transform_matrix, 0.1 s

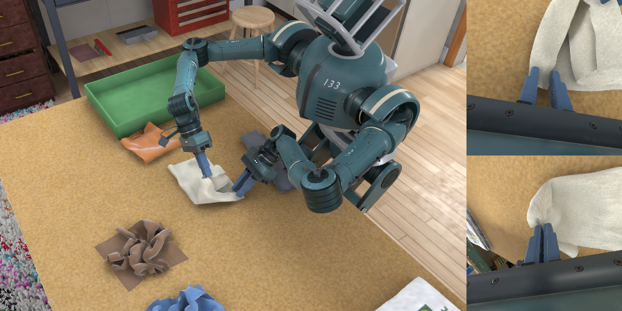R 480 -14 89, -5 58 -81, 7 -81 -59, 2. L 403 37 18, 71 -1 -71, -6 -100 -4, 18. Base. Camera 871 787 999, -37 -62 -69, -86 51 1
right matrix: 0.996 0.071 -0.053 0.480 0.088 -0.808 0.583 -0.014 -0.001 -0.585 -0.811 0.089; gripper: 0.002
left matrix: 0.704 -0.057 0.708 0.403 -0.071 -0.997 -0.011 0.037 0.707 -0.043 -0.706 0.018; gripper: 0.018
base: 0.000 0.000 0.000

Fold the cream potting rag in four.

right matrix: 0.996 0.071 -0.053 0.480 0.088 -0.807 0.583 -0.014 -0.002 -0.586 -0.810 0.089; gripper: 0.004
left matrix: 0.710 -0.057 0.702 0.403 -0.069 -0.998 -0.012 0.041 0.701 -0.040 -0.712 0.017; gripper: 0.015
